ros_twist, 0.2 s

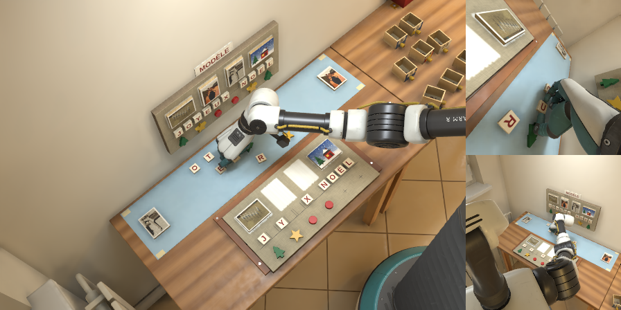R 594 -484 2, 7 -20 -98, 87 48 -3, 16, tips 17 25 107, 17 68 108, 6 43 74, -10 40 66, -21 39 60. Base. Camera 623 213 1298, -2 -48 -88, -98 19 -8

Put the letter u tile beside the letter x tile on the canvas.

twist: {linear: {x: 0.001, y: -0.001, z: -0.004}, angular: {x: 0.00, y: 0.00, z: 0.00}}
gripper: {position: 0.012}
thumb: {thumb_x: 0.003, thumb_y: 0.006, thumb_z: 0.001}
index: {index_x: 0.003, index_y: -0.013, index_z: 0.000}
middle: {middle_x: 0.000, middle_y: 0.000, middle_z: 0.000}
ring: {ring_x: 0.000, ring_y: 0.000, ring_z: 0.000}
little: {little_x: 0.000, little_y: 0.000, little_z: 0.000}
cmd_vel: {linear: {x: 0.000, y: 0.000}, angular: {z: 0.00}}
